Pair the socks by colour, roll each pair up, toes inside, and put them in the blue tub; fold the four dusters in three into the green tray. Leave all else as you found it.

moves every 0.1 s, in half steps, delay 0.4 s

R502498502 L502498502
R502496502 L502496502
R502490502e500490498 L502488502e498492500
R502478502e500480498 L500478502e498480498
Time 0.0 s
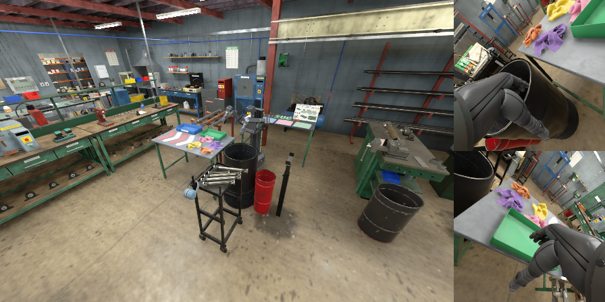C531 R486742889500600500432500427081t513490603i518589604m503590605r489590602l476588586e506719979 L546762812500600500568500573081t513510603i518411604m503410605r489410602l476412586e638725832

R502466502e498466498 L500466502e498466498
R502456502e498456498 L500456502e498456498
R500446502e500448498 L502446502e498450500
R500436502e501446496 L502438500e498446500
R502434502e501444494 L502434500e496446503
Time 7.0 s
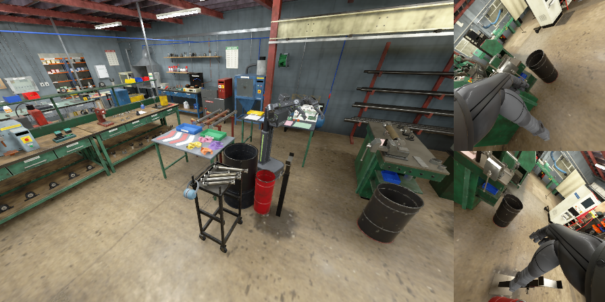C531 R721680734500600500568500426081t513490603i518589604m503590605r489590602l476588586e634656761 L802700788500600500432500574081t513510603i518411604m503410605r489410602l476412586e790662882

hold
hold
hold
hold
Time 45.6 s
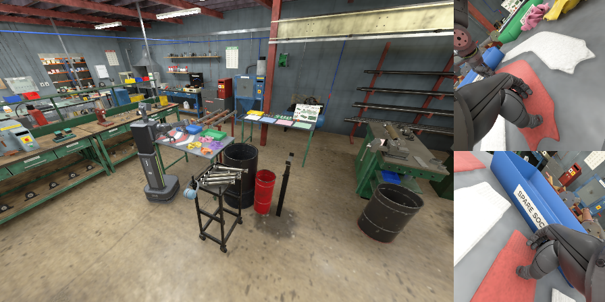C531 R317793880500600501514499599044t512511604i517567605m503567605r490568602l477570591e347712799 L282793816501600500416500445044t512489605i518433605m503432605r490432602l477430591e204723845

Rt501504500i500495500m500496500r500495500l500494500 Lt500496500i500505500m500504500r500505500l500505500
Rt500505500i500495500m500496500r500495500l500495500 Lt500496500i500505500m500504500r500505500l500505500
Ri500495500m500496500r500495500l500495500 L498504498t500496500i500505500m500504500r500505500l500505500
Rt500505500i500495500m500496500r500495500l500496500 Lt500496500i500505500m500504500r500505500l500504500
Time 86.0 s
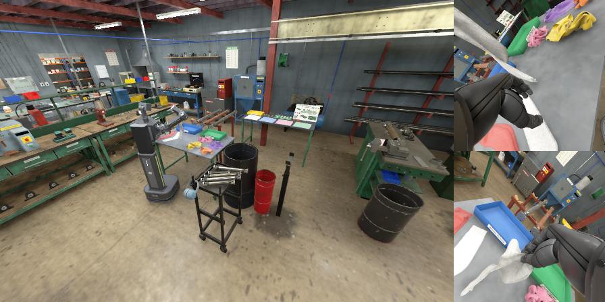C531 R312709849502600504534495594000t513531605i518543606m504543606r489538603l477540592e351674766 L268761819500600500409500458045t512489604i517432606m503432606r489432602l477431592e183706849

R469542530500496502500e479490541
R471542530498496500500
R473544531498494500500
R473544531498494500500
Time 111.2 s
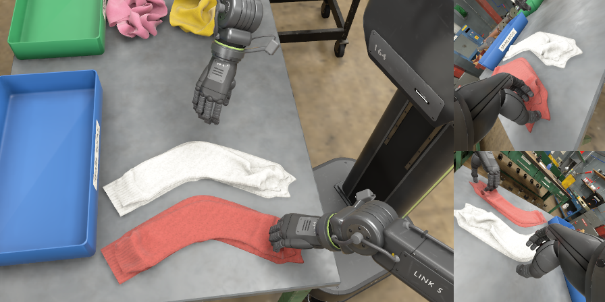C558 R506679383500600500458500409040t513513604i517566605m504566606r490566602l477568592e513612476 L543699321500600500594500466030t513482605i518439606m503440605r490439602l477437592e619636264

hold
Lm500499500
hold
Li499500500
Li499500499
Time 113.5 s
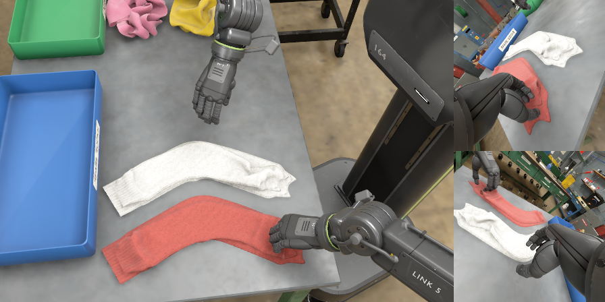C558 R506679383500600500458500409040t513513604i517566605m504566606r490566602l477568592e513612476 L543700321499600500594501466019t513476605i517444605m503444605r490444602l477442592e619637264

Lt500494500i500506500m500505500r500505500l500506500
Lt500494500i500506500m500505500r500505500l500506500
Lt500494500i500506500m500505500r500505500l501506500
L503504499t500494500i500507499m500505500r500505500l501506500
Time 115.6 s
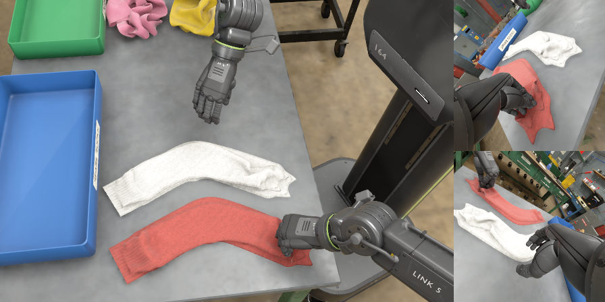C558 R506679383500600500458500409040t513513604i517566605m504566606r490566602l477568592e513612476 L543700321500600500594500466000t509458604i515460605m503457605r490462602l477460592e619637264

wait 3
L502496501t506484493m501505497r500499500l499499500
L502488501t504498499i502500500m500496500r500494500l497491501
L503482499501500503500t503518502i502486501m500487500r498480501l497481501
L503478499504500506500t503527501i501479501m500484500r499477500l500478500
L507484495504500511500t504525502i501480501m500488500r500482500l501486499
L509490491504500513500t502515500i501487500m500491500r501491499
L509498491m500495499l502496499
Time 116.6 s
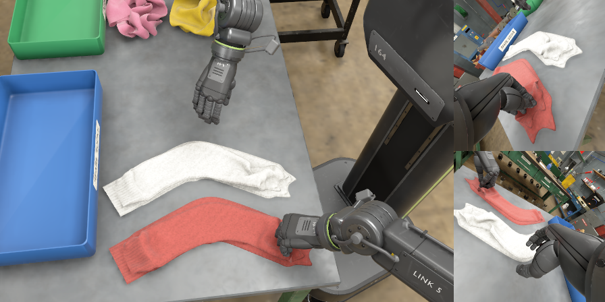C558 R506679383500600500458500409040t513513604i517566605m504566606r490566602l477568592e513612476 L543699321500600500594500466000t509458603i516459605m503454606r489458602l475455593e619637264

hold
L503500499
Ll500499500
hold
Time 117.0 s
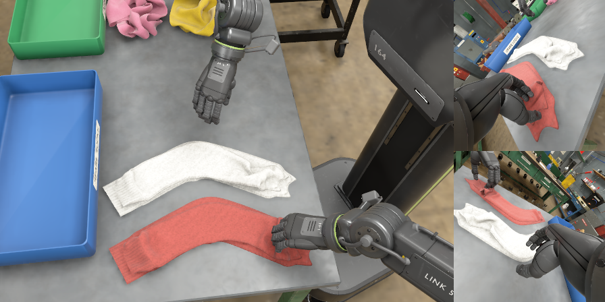C558 R506679383500600500458500409040t513513604i517566605m504566606r490566602l477568592e513612476 L544697320493600502594507467034t513484605i518438606m503438606r489437602l476437592e624635264

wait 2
L502500501
L502506501
L502512501
L502516501
L502514501
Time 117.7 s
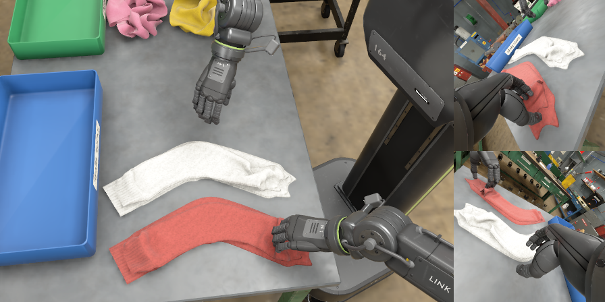C558 R506679383500600500458500409040t513513604i517566605m504566606r490566602l477568592e513612476 L544697320493600502594508467036t513485605i518437606m503436605r489436602l477434592e624635264

L502510501
hold
hold
hold
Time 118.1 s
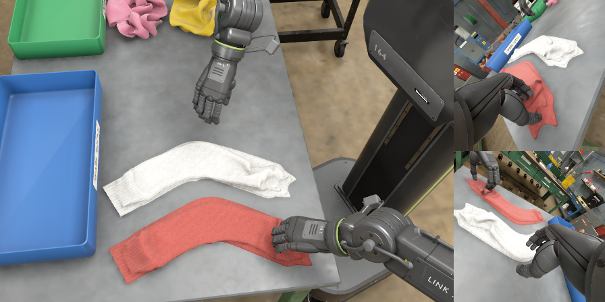C558 R506679383500600500458500409040t513513604i517566605m504566606r490566602l477568592e513612476 L544698320493600503594508467036t513485605i518437606m503436605r489436602l477434592e624636264

hold
L502500501
L502502501
L502504501
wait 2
L502502501
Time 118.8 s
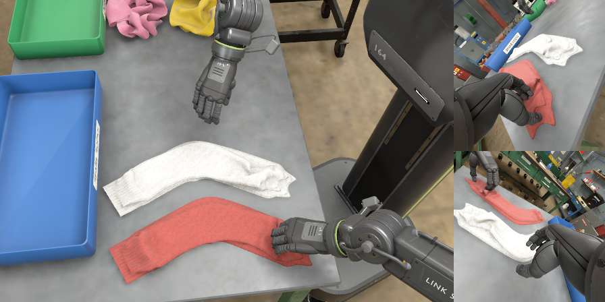C558 R506679383500600500458500409040t513513604i517566605m504566606r490566602l477568592e513612476 L544700320493600502594508467036t513485605i518437606m503436605r489436602l477434592e624637264

Li499499500
L500504500
Lm501500501
hold
Lt500501499i500500499
hold
L502502501502500501500
hold
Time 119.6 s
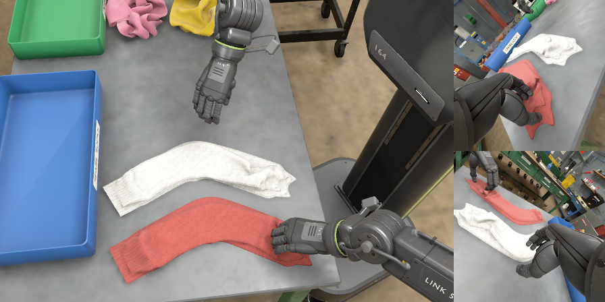C558 R506679383500600500458500409040t513513604i517566605m504566606r490566602l477568592e513612476 L544700320493600502594508466036t512485605i517436606m504436605r489436602l477434592e624637264

Lm500499500
Li501500501
L502504501t501500501
hold
Lm499499500
hold
Lt501500500i500499500
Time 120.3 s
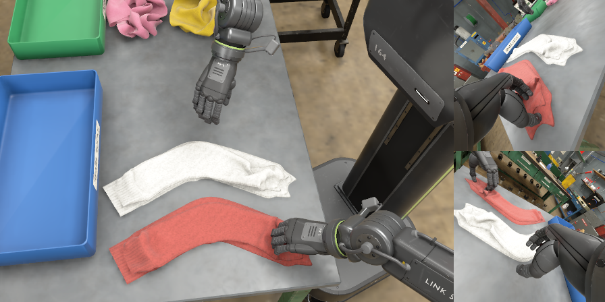C558 R506679383500600500458500409040t513513604i517566605m504566606r490566602l477568592e513612476 L544700320492600503594508467037t512486604i518436605m504437605r489436602l477434592e624637264

hold
Li499499500
hold
Lm500500501
Lt501497500i500503500m500502500r500503500l500502500
Lt501495500i500505500m500505500r500505500l500505500
Li500505500m500505500r500505500
L503502499t500496500i500505500m500505500r500505500l500505500
Lt500496500i500506500m501505500r500505500l500505500
Li500506500m501505500r500505500l500505500
Lt500496500i500506500m500505500r500505500l500505500
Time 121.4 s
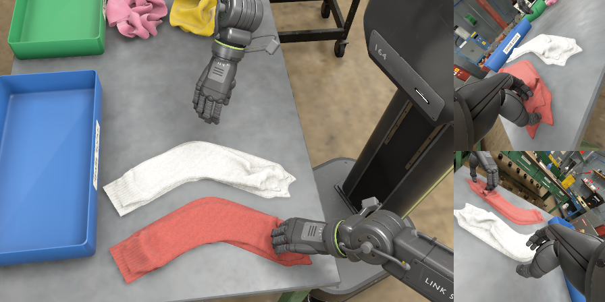C558 R506679383500600500458500409040t513513604i517566605m504566606r490566602l477568592e513612476 L544700320492600503594508466033t512483604i517438605m503438605r489439602l477436592e624637264

Lt500496500i500506500m500505500r500505500l500505500
L503504499t500496500i500506499m500505500r500505500l500505500
Lt500496500i500507499m500505500r500505500l500505500
Lt500496500i500506500m500504500r500505500l500505500
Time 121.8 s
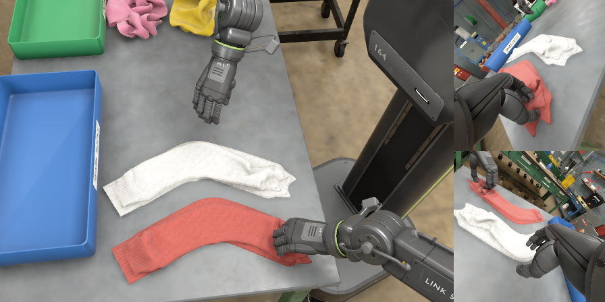C558 R506679383500600500458500409040t513513604i517566605m504566606r490566602l477568592e513612476 L544700320492600503594508466022t513479604i517445606m504444605r489445602l477443592e624637264

Lt500496500m500504500r500506500l500506500
Lt500495500i500506500m500504501r500506500l500506500
Lt500495500i500507499m500504501r500506500l501506500
Lt500495500i500507498m500505500r500505500l501506500
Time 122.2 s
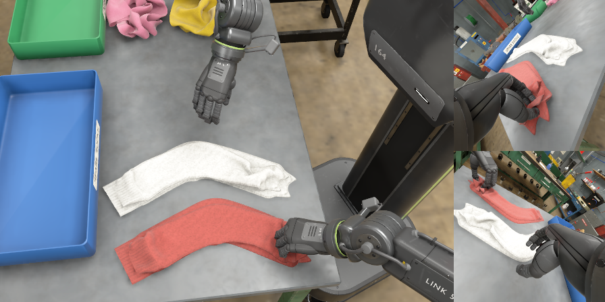C558 R506679383500600500458500409040t513513604i517566605m504566606r490566602l477568592e513612476 L544700320492600503594509466012t513475604i517451605m503450605r489451602l477449592e624637264

L503504499t500494500m500505500
Lm500505500
Lt501494498m500501500
Lt502486496i499506498m500502499
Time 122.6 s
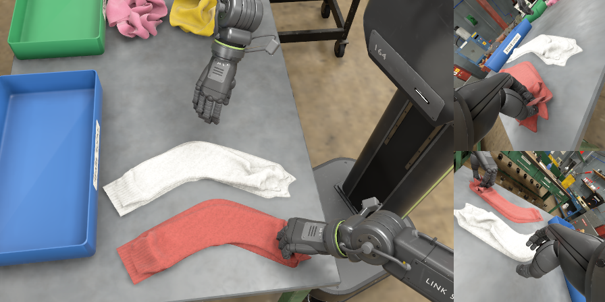C558 R506679383500600500458500409040t513513604i517566605m504566606r490566602l477568592e513612476 L544700320492600503594509466003t512471605i518456606m503454605r489458603l476456592e624637264

Lt503479493i499510496m500504498
Lt503475491i499512495m501506498
hold
hold
Lm500505497
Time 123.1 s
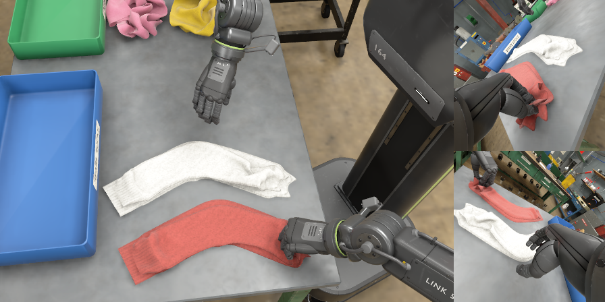C558 R506679383500600500458500409040t513513604i517566605m504566606r490566602l477568592e513612476 L544700320492600503594509466000t512471606i518459605m503458605r489462603l477460592e624637264

L503502499
hold
L501504498
hold
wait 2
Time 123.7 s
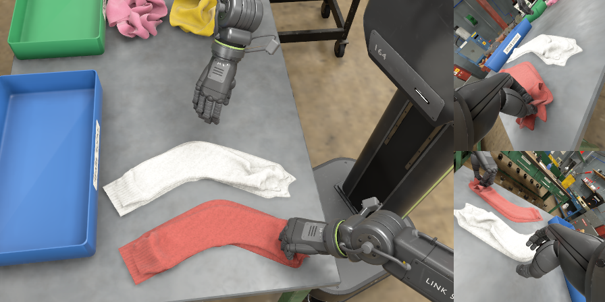C558 R506679383500600500458500409040t513513604i517566605m504566606r490566602l477568592e513612476 L544700320492600503594508466000t510470606i514459605m504458605r489462603l477460592e624637264

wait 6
L500494500496500494500
L497482501494500486500
L494472504491500478500
L491466504490500475500
L487466507489500472500
L483470507488500470500
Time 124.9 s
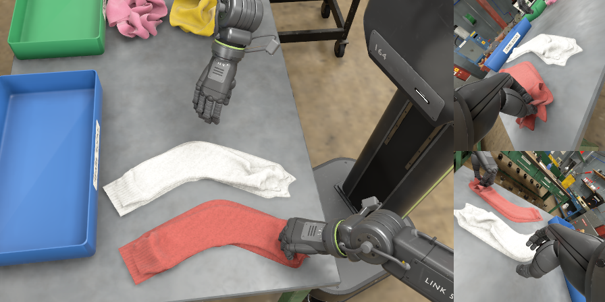C558 R506679383500600500458500409040t513513604i517566605m504566606r490566602l477568592e513612476 L544700320494600502594506466000t510470606i514459605m503458605r489462603l477460592e624637264

L478472509487500467500
L472476511487500464500
L468478515487500462500
L465484516486500462500e394466532
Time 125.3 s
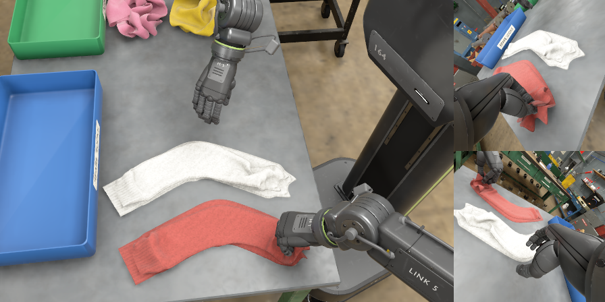C558 R506679383500600500458500409040t513513604i517566605m504566606r490566602l477568592e513612476 L542695320509600497594490467000t510470606i514459605m503458605r489462603l477460592e616634264

L462490517486502462500e393462540
L461498516486502462500e394454547
Re499492497 L461504516485500463500e401460556
L459508515487500464500e404466562
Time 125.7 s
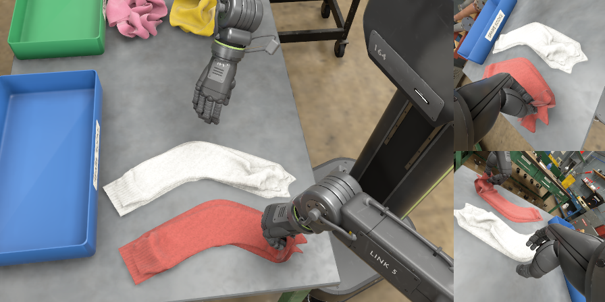C558 R506679383500600500458500409040t513513604i517566605m504566606r490566602l477568592e513612476 L537691322533594489588465469000t510470606i514459605m503458605r489462603l477460592e597630268

L462510514487500467500e411472567
L464514513488500470500e419476569
L470518512488500474500e432488564
L472522511489500477500e442496563
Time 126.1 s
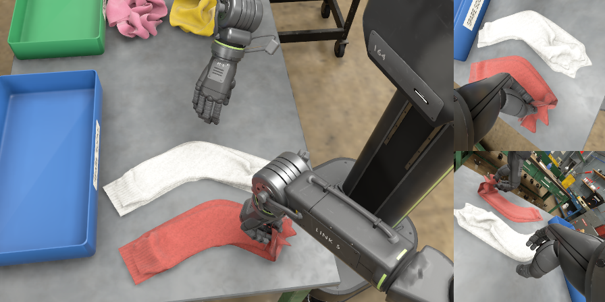C558 R506679383500600500458500409040t513513604i517566605m504566606r490566602l477568592e513612476 L532691324551584482579446471000t510470606i514459605m503458605r489462603l477460592e583624274

L478524509492500480500e452508556
L481524506495500484500e459510551
L489518504496500491500
hold
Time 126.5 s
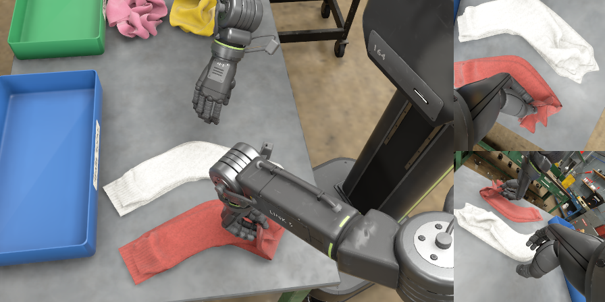C558 R506679383500600500458500409040t513513604i517566605m504566606r490566602l477568592e513611476 L525693327567570476566429476000t510470606i514459605m503458605r489462603l477460592e567620288

hold
hold
Lt504477491l500499500
Lt504486495i502506498m500498500r500493501l498494501
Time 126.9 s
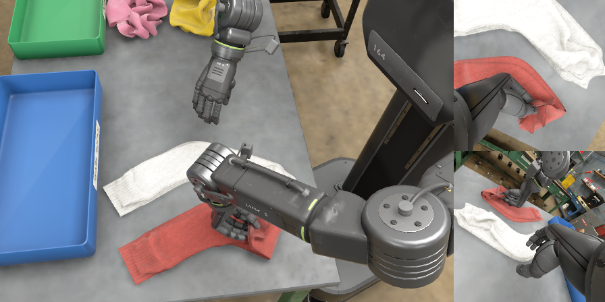C558 R506679383500600500458500409040t513513604i517566605m504566606r490566602l477568592e513611475 L522696327572564474560423478000t510470606i514459605m503458605r489462603l477460592e562621294

Lt503503499i502491501m500490500r499481502l497482502
Lt502516499i502479501m500480501r500474500l499477500
Lt502518499i502477500m500484500r500482500l501480499
Li501482498m500488500r501493498l502489498
Lt500506500i501492499m500490500r501496499l502494499
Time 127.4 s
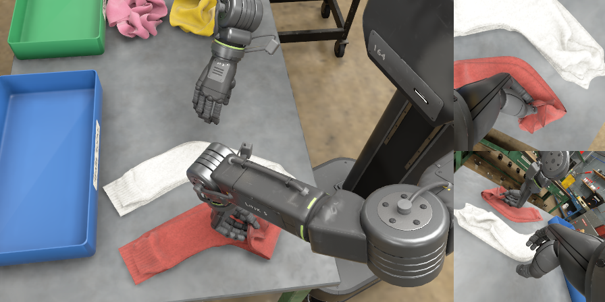C558 R506679383500600500458500409040t513513604i517566605m504566606r490566602l477568592e513611476 L522697327572564474561423479000t511470605i516458605m503457605r489458603l476457593e562621294

Li500496499m500490500r501496499
Li500497500m500490500
Li500497500m500490501
Li500497500m500490501
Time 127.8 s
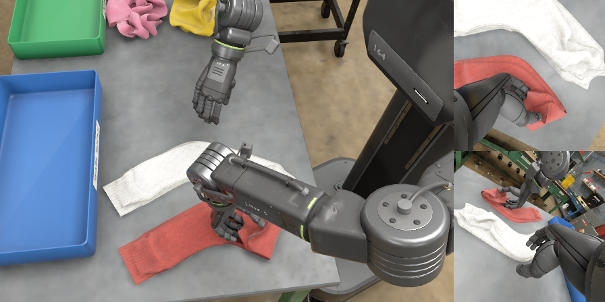C558 R506679383500600500458500409040t513513604i517566605m504566606r490566602l477568592e513611476 L522696327572564474561423479035t513487604i517437605m503441605r489438603l476434592e562621294

hold
Lm500490502
Lm499489502
Li500498501
L497502501m499489501r499500500
L492500503e491494513
L486494506503500504500
L483488507505500512500i501498500
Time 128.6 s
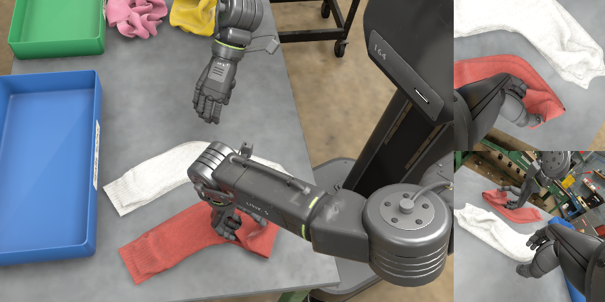C558 R506679383500600500458500409040t513513604i517566605m504566606r490566602l477568592e513611475 L522696328572565474561424479040t513488605i517434605m503436605r490434602l477432592e562621294

L483478507508500520500m500491501r501500500
L487468504511500528500i500501500
L493460501513500536500m500498500
L501454498513500540500m500506500
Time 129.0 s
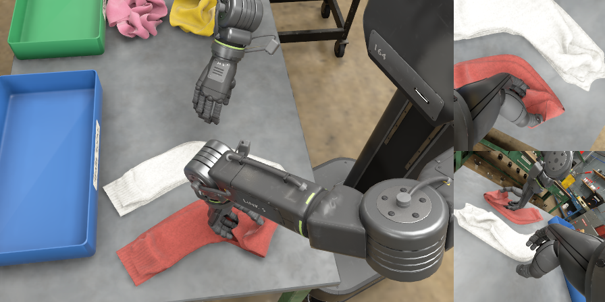C558 R506679383500600500458500409040t513513604i517566605m504566606r490566602l477568592e513611475 L520695328571566474562425478042t513488605i517433606m503433605r489434602l477432592e561620295

L514454494514500543500i500501500m500508499
L525456490517500542500m500507499
L535464488517500542500
L538472486517500542500e587488434
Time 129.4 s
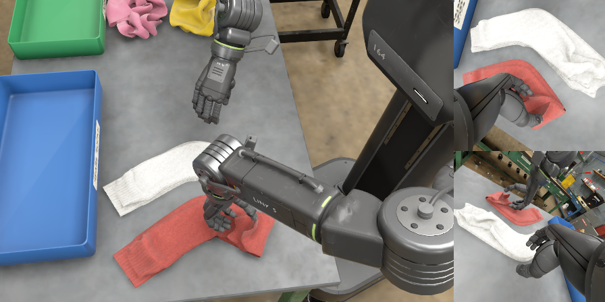C558 R506679383500600500458500409040t513513604i517566605m504566606r490566602l477568592e513611476 L517690329556580480576440473045t513488605i518434606m503427606r490434602l477432592e566615288

L542480487516500544500e588498441
L539486488515500541500e588506445
L530490493513500529500
hold
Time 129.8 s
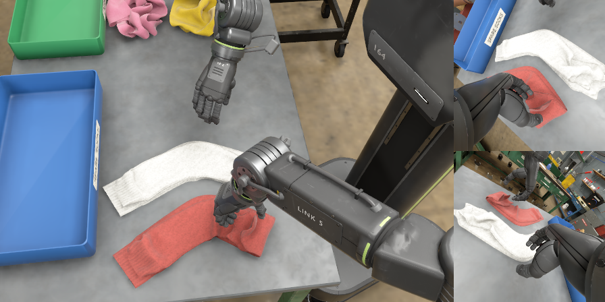C558 R506679383500600500458500409040t513513604i517566605m504566606r490566602l477568592e513611476 L520684328536592486587461469041t513488605i518434606m503434605r490434602l477432592e576611279

hold
hold
hold
L500504500501500503500t500503500i500497500m500497500r500497500l500497500
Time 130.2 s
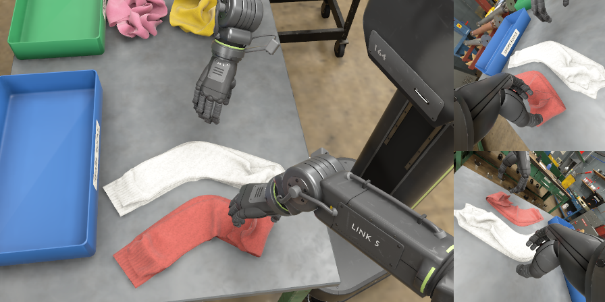C558 R506679383500600500458500409040t513513604i517566605m504566606r490566602l477568592e513611476 L526682326515599494593484467041t513488605i518434606m503434605r490434602l477432592e590611270

L499508502503500508500t500508500i500492500m500492500r500491500l500494500
L497512501504500511500t500513500i500486500m500487500r500486500l500490498
L497512501504500511500t500517499i500484499m500484500r500485500l500488496
L496514500504500511500t500515499i500486499m500485500r500487500l500489496
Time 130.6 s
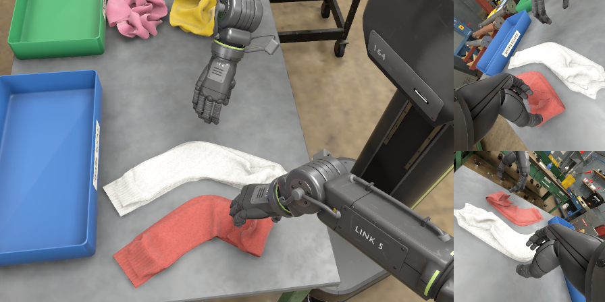C558 R506679383500600500458500409040t513513604i517566605m504566606r490566602l477568592e513611475 L526682326514599495593485467041t513488605i518434606m503434605r490434602l477432592e592612269

L495512502504500513500r500491500
L496514503504500513500l500496498
L496512503504500513500l499497498
L497514501504500511500
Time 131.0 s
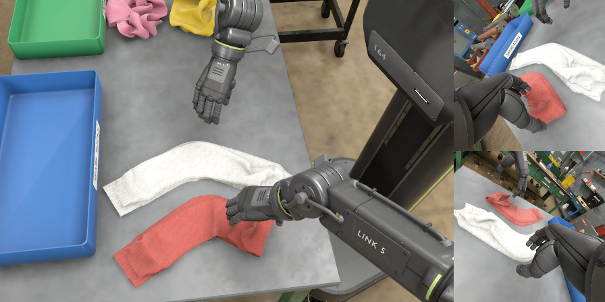C558 R506679383500600500458500409040t513513604i517566605m504566606r490566602l477568592e513611475 L525684326509600497594491466073t513503605i518418605m503418605r490418602l477419589e593614269

L497512501504500511500
L497514501504500511500
L496512503505500512500
L497514501
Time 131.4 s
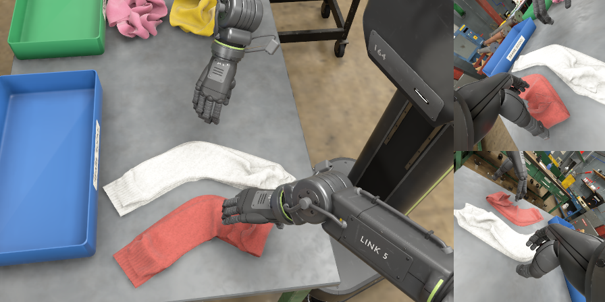C558 R506679383500600500458500409040t513513604i517566605m504566606r490566602l477568592e513611475 L523686327501600499594498466081t513509604i518412605m503411605r490411602l477414586e594618268

L500516500502500505500
L502518501
L502520501
L502524501
